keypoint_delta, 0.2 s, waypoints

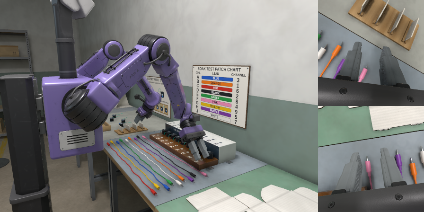R 167 371 826, 33 76 -56, -86 -1 -51, 33. L -127 347 1306, -46 71 53, 65 -13 75, 32. Base. Camera 462, 0 20 98, 100 1 0

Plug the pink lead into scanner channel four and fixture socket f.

R504519513506493495507493494 L519542475513484519498476534
